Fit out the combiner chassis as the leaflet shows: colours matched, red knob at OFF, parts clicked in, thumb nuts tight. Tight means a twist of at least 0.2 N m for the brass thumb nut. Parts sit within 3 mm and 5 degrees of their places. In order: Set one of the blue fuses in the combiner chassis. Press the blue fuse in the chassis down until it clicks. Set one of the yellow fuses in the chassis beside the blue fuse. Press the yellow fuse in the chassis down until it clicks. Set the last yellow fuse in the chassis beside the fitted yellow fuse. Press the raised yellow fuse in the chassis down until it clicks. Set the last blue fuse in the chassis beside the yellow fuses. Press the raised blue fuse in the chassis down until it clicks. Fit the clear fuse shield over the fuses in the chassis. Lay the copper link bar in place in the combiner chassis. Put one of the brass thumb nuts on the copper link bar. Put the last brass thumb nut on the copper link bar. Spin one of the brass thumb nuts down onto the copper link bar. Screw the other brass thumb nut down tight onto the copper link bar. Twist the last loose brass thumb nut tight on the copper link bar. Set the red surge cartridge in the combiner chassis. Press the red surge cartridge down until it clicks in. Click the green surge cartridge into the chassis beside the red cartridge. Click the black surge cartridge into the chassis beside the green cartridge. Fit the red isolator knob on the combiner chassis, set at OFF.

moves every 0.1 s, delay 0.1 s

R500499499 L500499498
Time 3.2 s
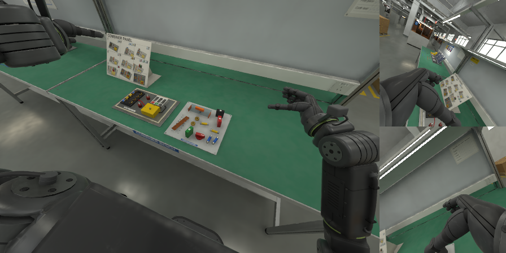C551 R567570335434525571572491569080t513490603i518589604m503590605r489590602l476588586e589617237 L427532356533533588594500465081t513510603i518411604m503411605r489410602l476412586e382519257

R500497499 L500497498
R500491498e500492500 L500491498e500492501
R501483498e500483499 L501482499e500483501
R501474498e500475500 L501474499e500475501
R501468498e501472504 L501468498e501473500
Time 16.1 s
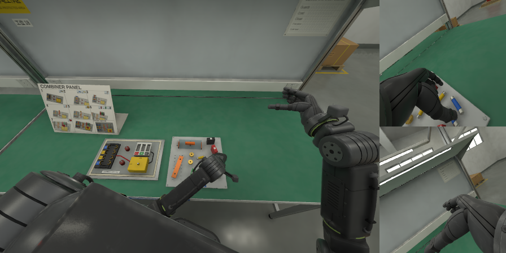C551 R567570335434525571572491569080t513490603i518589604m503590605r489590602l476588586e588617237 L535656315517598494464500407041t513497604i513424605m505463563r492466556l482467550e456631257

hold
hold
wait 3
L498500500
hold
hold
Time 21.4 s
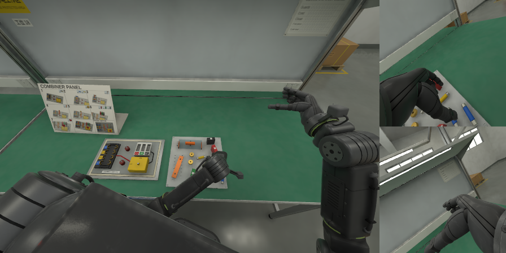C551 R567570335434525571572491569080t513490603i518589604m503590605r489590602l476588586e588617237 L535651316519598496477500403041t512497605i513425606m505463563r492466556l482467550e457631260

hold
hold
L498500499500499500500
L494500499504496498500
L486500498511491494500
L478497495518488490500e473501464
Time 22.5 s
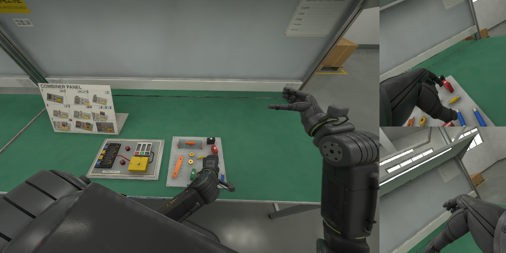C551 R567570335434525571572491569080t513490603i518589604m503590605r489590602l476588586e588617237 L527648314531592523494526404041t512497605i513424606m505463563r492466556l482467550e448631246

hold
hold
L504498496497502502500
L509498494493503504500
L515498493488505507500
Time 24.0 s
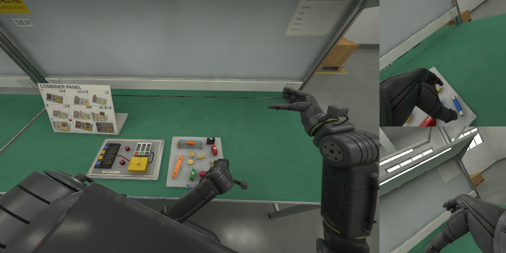C551 R567570335434525571572491569080t513490603i518589604m503590605r489590602l476588586e588617237 L537656309519598497480501402041t512497605i513424606m505463563r492466556l482467550e460631251

hold
hold
L499509499e494501508
L499519499500501500500e489501514
L500529499e489501513
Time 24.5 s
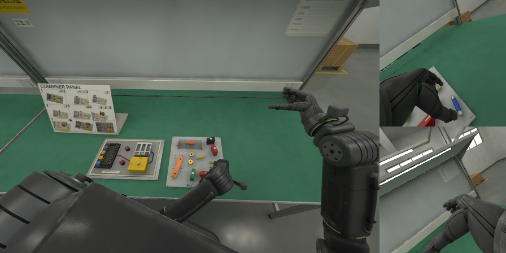C551 R567570335434525571572491569080t513490603i518589604m503590605r489590602l476588586e588617237 L537659309519598497480501402041t512497605i513424606m505463563r492466556l482467550e457631253

L500532499
L500531499499500500500
L499526499t500499500i500502500
L499518499t500497500i500504500
L499510499
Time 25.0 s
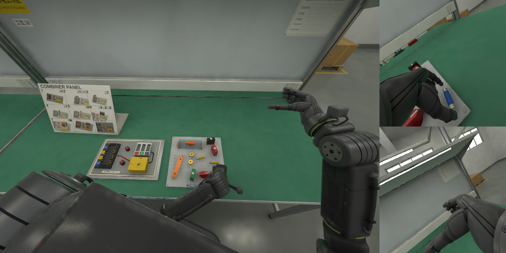C551 R567570335434525571572491569080t513490603i518589604m503590605r489590602l476588586e588617237 L538671309519598496479500402040t513497605i513426606m505463563r492466556l482467550e456631254

Lt500497500i500504500
Lt500497500i500504500
Li500504500
Lt500497500i500504500
Lt500501500i500499500
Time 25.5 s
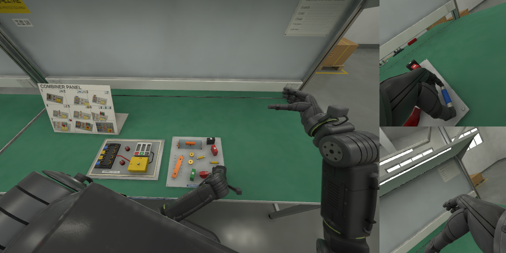C551 R567570335434525571572491569080t513490603i518589604m503590605r489590602l476588586e588617237 L538673309519598496479500402034t512493605i513431606m505463563r492466555l482467550e456631254

Lt500497500i500503500r500500499l500500499
Lt501492500i501508499m500500497r500500498l500500498
Lt501488499i501512498r500500497l501500498
Lm500500497l501500498
L499498499t501487499i501512499m500500497r500500498l501499498
L498491499r500500498
L496482500501501501500m500500497r500500498l500500498
L486476501502502503500r500500498l500500498
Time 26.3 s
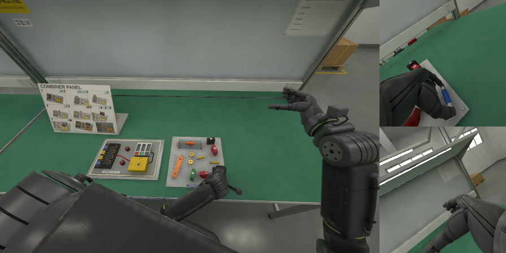C551 R567570335434525571572491569080t513490603i518589604m503590605r489590602l476588586e588617237 L537671308519598496479500402031t513492605i513433606m505463557r492466552l483466547e455631254

L475475502503503506500
L460475504505505509500i500512498m500500498r500500498l500500498e472501506
L449475505506506512500e463500508
L442476506507507514500e459498507
L439477506507507515500m500499498r500499499l500499499e464496493
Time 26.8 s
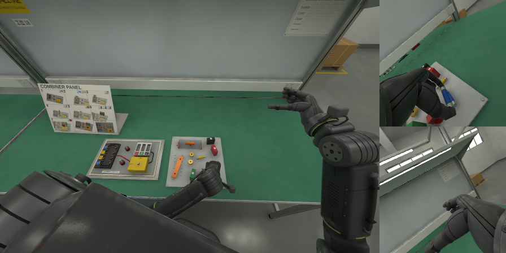C551 R567570335434525571571491569080t513490603i518589604m503590605r489590602l476588586e588617237 L523660310507600502473504404031t513492605i512433605m505463554r492467549l482467544e443631255

L438479507506509514500e468495483
L438481507504510513500e468493478
L437484507502512511500e468491477
L435487507500513509500t500487499r499499499l500499499e466488478
L433490508497514507500e455484489
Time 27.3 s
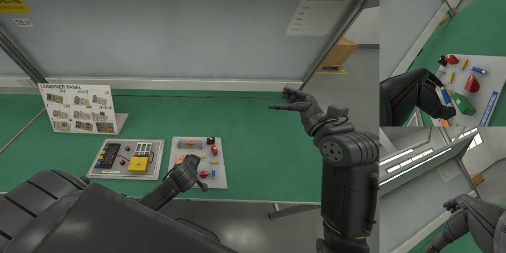C551 R567570335434525571571491569080t513490603i518589604m503590605r489590602l476588586e588617237 L496652314490599509458504410032t513492605i512433605m505462553r492466548l482466543e428628247

L433492508496516506500e437474508
L433494509494517504500e425462519
L434495509493518503500
L434495509493518502500
L435495508493518502500
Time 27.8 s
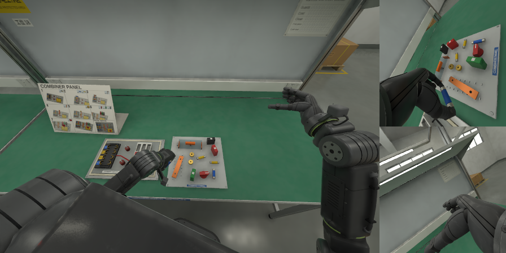C551 R567570335434526571571491569080t513490603i518589604m503590605r489590602l476588586e588617237 L466649317485599504436494423032t512492605i512433605m505462553r491465547l482465542e398611251

L435495507492518501500e449439507
L436496507492519501500e461444503
L436497508494519500500e472453498
L436498509496519499500e485472490
L436500508499519498500e498494483
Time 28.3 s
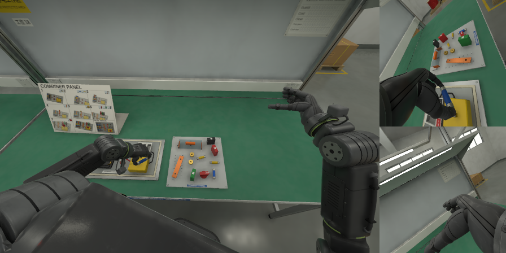C551 R567570335434525571571491569080t513490603i518589604m503590605r489590602l476588586e588617237 L440648321484599499419486444032t512492605i512433605m505462553r491465547l482465542e382590252

L437503506502520497500e503503484
L440506504504520496500e503503489
L444508504506520496500
L447509503508519496500
L449509503509519496500t499487499i502512499r500499500e499500505
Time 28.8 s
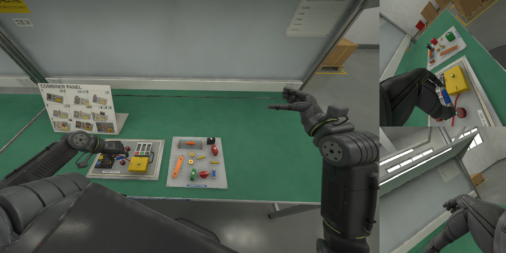C551 R567570335434526571571491569080t513490603i518589604m503590605r489590602l476588586e588617237 L411650325491599507404493473032t512492605i512433605m505462553r491465547l482465542e382589247

L450509503509519497500e499500510
L451510503509518497500e499501515
L459514502508516498500e498499517
L468518501507512499500e497497519
L481521500504507500500t502488499e499499516
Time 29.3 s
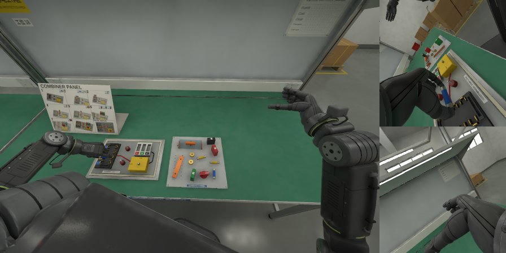C551 R567570335435526571572491569080t513490603i518589604m503590605r489590602l476588586e589617237 L392654327500598521400501497032t511492605i513433606m505462553r491464547l482465542e382589251

L491522499502503501500e501502512
L498516499e501501508
hold
hold
hold
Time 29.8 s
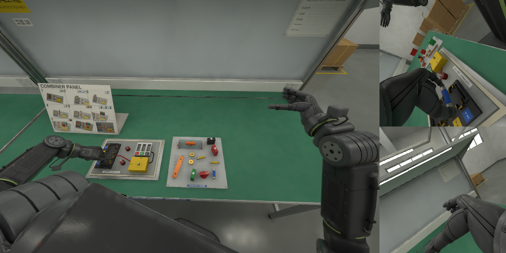C551 R567570335435526571572491569080t513490603i518589604m503590605r489590602l476588586e589617237 L387662328501597525400501503032t512492605i513433606m505462553r491464547l482465542e381589256

hold
hold
L501499498
L502499498
Lt502488499i500512498
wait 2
L501501498500500503500
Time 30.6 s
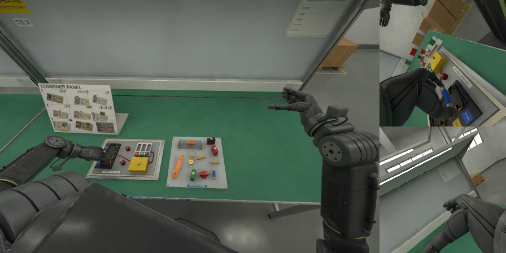C551 R567570335435526571572491569080t513490603i518589604m503590605r489590602l476588586e589617237 L387662328501597525400500503032t513492605i513433605m505462553r491464547l482465542e381589256

L502503497500500506500
L502505495500500508500
L502505495500500508500
L501505496500500506500
L501505498
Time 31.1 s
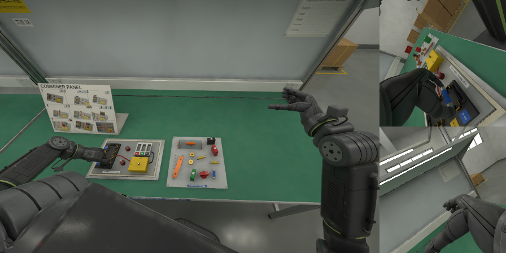C551 R567570335435526571572491569080t513490603i518589604m503590605r489590602l476588586e589617237 L387664326492597524400491503032t513492605i512433605m505462553r491464547l482465542e381588254

L502504499
L503503499500500499500
L502502498500500496500
L501501498500500493500
L499501499500500491500
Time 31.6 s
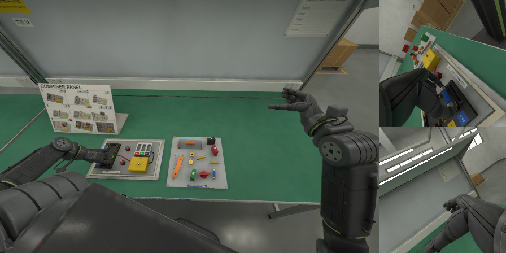C551 R567570335435526571572491569080t513490603i518589604m503590605r489590602l476588586e589617237 L388666326493597524400492503032t513492605i512433605m505462553r491464547l482465542e382589255

L499501499500500491500t500490499i501509499
Lt500496500i500503500
L500499499t500501500i500499500
L500498499500500499500i500498500
Lt500501500i500498500
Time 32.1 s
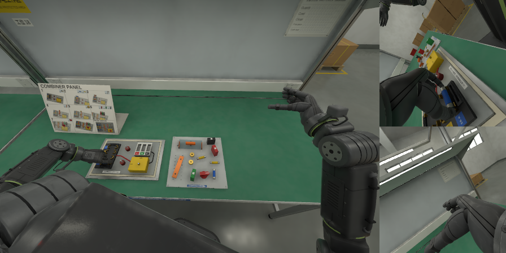C551 R567570335435526571572491569080t513490603i518589604m503590605r489590602l476588586e589617237 L388666326502597524400502503034t512493605i512433605m505462553r491464547l482465542e383591256

L500496500t501502500i500498500
L499493501t500504500i500496500
L499490501t500503500i500495500m500500501r500501501l500501501
L499490500t500501500m500501505r500501504l501502502
L500493499t500499500m500502506r500501503l500501503
